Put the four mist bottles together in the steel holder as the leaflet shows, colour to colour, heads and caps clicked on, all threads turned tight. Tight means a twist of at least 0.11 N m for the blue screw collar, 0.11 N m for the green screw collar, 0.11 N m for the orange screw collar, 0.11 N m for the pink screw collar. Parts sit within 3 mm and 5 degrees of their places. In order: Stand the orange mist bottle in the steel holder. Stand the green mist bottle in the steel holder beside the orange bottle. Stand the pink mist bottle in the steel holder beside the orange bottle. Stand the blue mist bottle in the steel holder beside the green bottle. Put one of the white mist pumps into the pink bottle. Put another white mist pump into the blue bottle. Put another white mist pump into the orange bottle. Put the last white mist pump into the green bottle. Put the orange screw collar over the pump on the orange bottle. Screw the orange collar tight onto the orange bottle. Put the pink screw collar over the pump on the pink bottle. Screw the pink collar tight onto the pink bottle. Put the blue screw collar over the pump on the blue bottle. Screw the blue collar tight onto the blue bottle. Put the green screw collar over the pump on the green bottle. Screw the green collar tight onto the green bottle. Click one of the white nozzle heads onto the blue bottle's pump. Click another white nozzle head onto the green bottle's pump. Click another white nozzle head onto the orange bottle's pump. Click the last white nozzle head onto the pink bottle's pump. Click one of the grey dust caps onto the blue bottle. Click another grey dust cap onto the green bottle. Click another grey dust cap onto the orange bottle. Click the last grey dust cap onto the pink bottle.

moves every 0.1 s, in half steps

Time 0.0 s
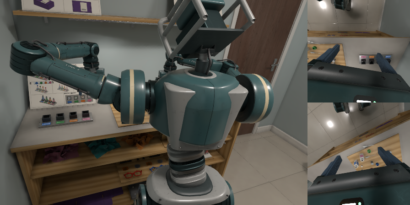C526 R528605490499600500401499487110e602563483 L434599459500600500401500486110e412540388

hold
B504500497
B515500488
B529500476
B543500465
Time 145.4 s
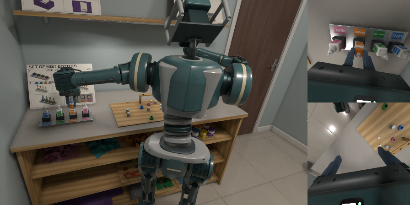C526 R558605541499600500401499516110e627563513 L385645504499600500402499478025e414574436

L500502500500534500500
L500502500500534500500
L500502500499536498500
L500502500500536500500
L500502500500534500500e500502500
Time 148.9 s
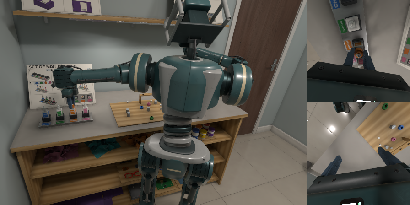C526 R558605541499600500401499516110e627563513 L385645504500600500505500600025e413571437

L500500500500512500500
L500500500500512500500
L500500500500514500500
L500500500500514500500
L500500500500512500500
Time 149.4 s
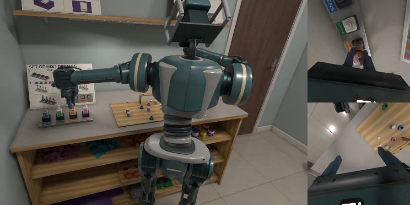C526 R558605541499600500401499516110e627563513 L385645504500600500516500599025e413572437

L500500500500514500500
L500500500500522500500
L500500500500530500500
L502500499500536500500
L502500499500536500500
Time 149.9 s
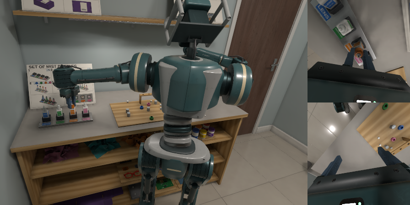C526 R558605541499600500401499516110e627563513 L385645504500600500539500592025e413571437

L500500500500536500500e500502500
L500500500500536500500
L500500500500528500500
L500500500500518500500
L500500500500514500500
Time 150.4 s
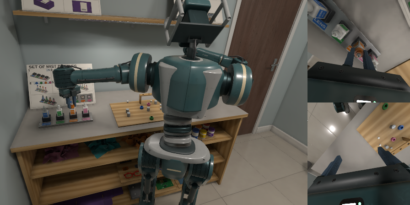C526 R558605541499600500401499517110e627563513 L385645504500600500559501581025e413571437

L500500500500512500500
L500500500500512500500
L500500500500514500500
L500500500500524500500
L500500500500532500500
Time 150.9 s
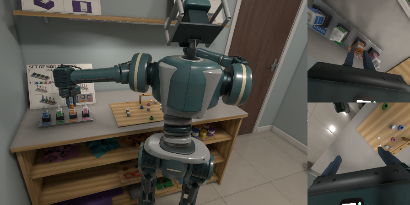C526 R558605541499600500401499516110e627563513 L385645504500600500571500570025e413571437

L500500500500536500500e501506498
L500500500500534500500
L500502500500522500500
hold
hold
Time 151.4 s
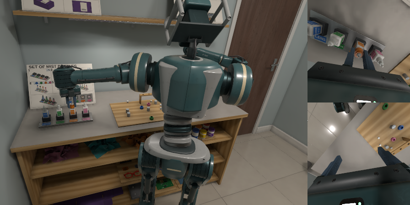C526 R558605541499600500401499516110e627563513 L385645504500600500583501556025e413572437

L500500500500490500500
L500500500500480500512
L500500500500482500500
hold
hold
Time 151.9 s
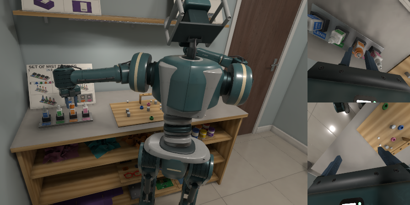C526 R558605541499600500401499516110e627563513 L385645504500600500577501564037e413571437

L500496500500500500506
L500472500
L507446502500494500500
L536438517500472500500
L572450537500450500500e498498507
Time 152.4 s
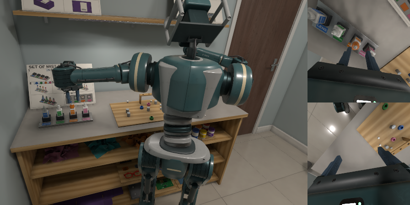C526 R558605541499600500401499516110e627563513 L390634507500600500568500574043e414570436

L599476553500434500500e494502522
L615500561500426500500e490502540
L622514561499424498500e488502557
L622516561499424498500e488502565
L622514563500424500500
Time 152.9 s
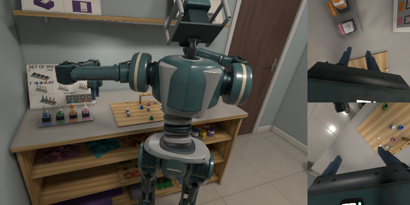C526 R558605541499600500401499516110e627563513 L420635523499600500508500600043e411570447

L622514561500424500500
L622516561499424498500
L622516561499424498500
L622516563502424499500
L622516561502424499500
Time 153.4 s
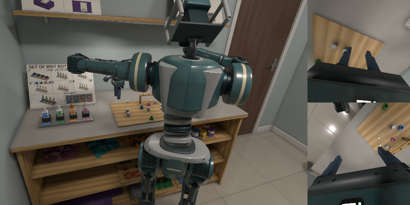C526 R558605541499600500401499516110e627563513 L452639540499600500443499582043e412567475

L622514563499422498500
L620514563499424498500
L622514563500424500500e567496621
L622516561500424500500e577498612
L615514559502428499500e581502596
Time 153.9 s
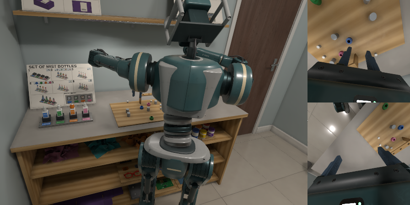C526 R558605541499600500401499516110e627563513 L484643557499600499404499528043e427566508

L605516553502434499500e582506582
L589520547501442498500
L572528537499452498500
L543534522500472500500
L517534510502490499500
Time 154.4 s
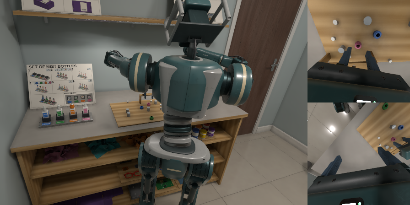C526 R558605541499600500401499517110e627563513 L503650566500600499401499488043e445570524

L503526503
L501514502
L500506500500500500500
L500502500
hold
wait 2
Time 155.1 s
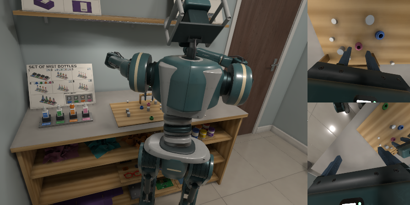C526 R558605541499600500401499516110e627563513 L503653567500600500401500488043e446572524

hold
hold
L499514498
L501530498
L501538498
L499538498500500500494
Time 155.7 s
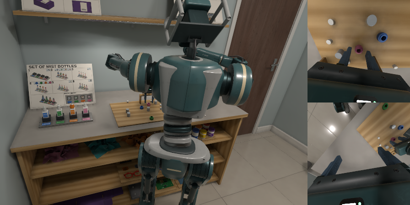C526 R558605541499600500401499517110e627563513 L503659566500600500401500488043e447574525

L499530498
L499524498
hold
L500504500
hold
L500500500500500500463
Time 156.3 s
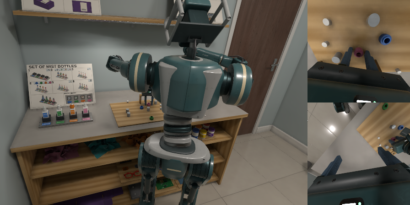C526 R558605541499600500401499516110e627563513 L503663566500600500401500488037e448577525

hold
hold
hold
hold
hold
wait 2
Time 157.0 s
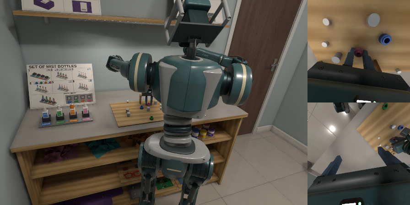C526 R558605541499600500401499516110e627563513 L503663566500600500401500488025e448577525

L493478496500492500500
L479456489500480500500
L452452475500462500500e449466470
L426460462500444500500
L411468453498434501500
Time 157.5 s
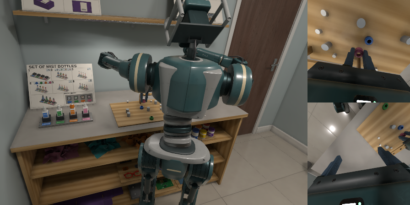C526 R558605541499600500401499516110e627563513 L491653560500600501410500457025e438571518

L406474450498430501500
L406476450498430501500
L406476450500430500500
L406476450500430500500
L404478449498428501500
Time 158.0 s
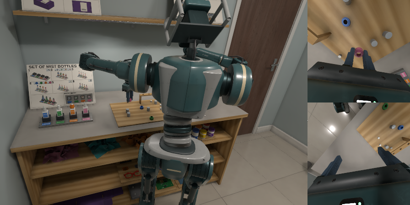C526 R558605541499600500401499516110e627563513 L466647546501600501454501411025e419569495

L404478451498430501500
L404478451499430502500
L404476451499430502500
L406476450498430501500
L407476452500430500500
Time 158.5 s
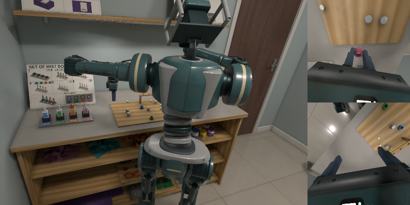C526 R558605541499600500401499516110e627563513 L441641532501600500517500401025e411568469

L404478451501430502500
L404478451499430502500e501506411
L406478450498430501500e504510422
L409478452500432500500e508508430
L409478454500434500500e510504435
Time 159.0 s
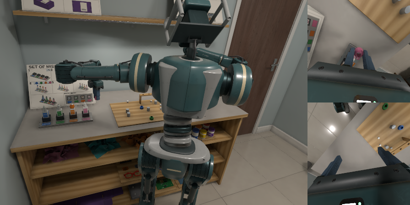C526 R558605541499600500401499516110e627563513 L417635519500600500572500431025e411569446

L419480459501442502500e510506452
L431488465499450502500
L450500474498466501500
L469508483500480500500
L483508492500490500500
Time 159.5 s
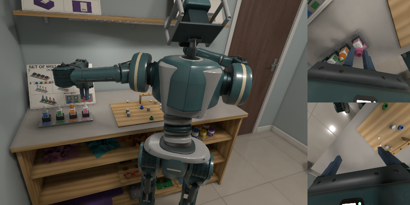C526 R558605541499600500401499516110e627563513 L403634512500600500591500459025e413570438

L491504496501494502500
L498502499
L499502498500500500500
hold
L500500500
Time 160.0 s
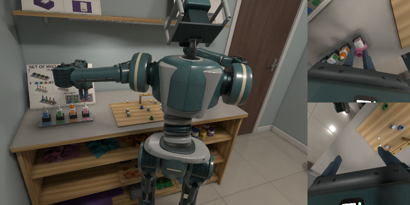C526 R558605541499600500401499517110e627563513 L402634511500600500592500461025e413570437

hold
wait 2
L501504502
L501510502498500501500
L500518500
L500522500
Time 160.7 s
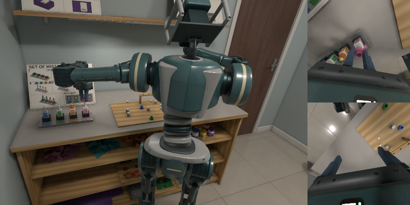C526 R558605541499600500401499516110e627563513 L402637511500600499592500461025e413570438

L500522500
L500520500
L500518500
L500516500
L500514500
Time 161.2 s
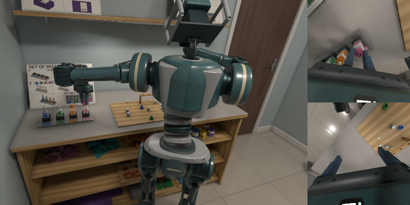C526 R558605541499600500401499516110e627563513 L402641511499600499592500461025e413570439

L500512500500508500500
L500512500500544500500e500504500
L499510498499584498500e500502500
L500504500499604498500
L500502500500610500500e500496500
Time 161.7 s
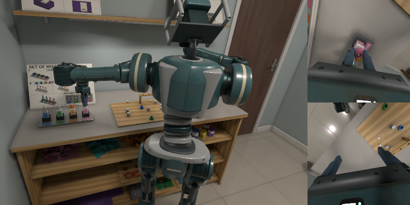C526 R558605541499600500401499517110e627563513 L402642511500600499554500416024e413569439

L500502500500610500500
L500502500499610498500e500500500
L500502500499610498500
L500500500500610500500
L500500500500610500500e500496500
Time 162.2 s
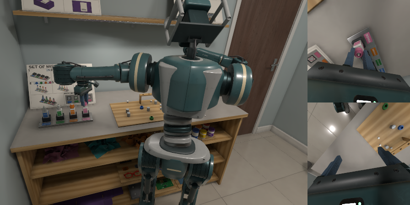C526 R558605541499600500401499516110e627563513 L402642511500600499459499409024e412568439

L500500500500610500500
L500500500499610498500e500498500
L500500500499610498500
L501500502500608500500e499498504
L502500501500608500500
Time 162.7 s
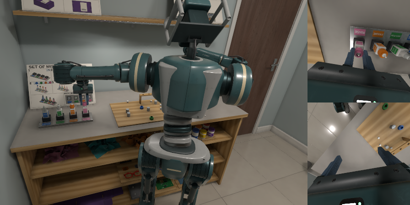C526 R558605541499600500401499516110e627563513 L402643511499600499401499485024e412567440

L502500501500608500500e501500502
L501500502499610498500
L500500500499610498500e501502502
L500500500501608498500
L502500499501608498500
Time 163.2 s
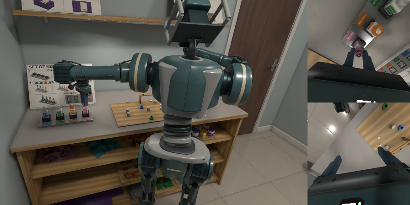C526 R558605541499600500401499516110e627563513 L402643511499600499433500574024e412567440

L502500499499608498500e502500501
L502500501499610498500
L501502502499610498500
L500502500501608498500e498498501
L500500500502608499500
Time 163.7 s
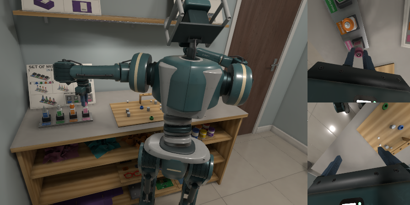C526 R558605541499600500401499517110e627563513 L402643511500600499526501597024e412566441

L500500500502608499500e499500498
L500500500499610498500
L500500500499610498500e499502502
L502500499500602500500
L502500499500566500500
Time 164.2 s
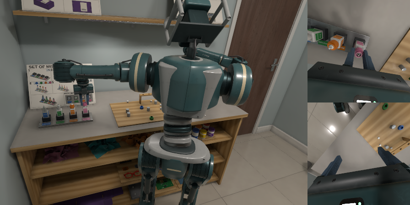C526 R558605541499600500401499516110e627563513 L402643511499600499593501536024e412566440

L500500500499526498500
hold
hold
L502500499500500500510
hold
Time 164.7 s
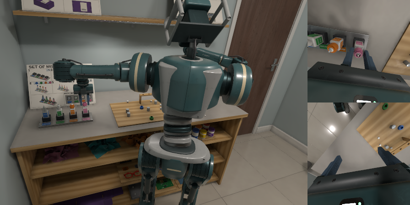C526 R558605541499600500401499517110e627563513 L403643511500600499595501531034e412566441

L500500500
hold
L498500501500492500500
L500498500501454502500
L500498500501412502500e499506496
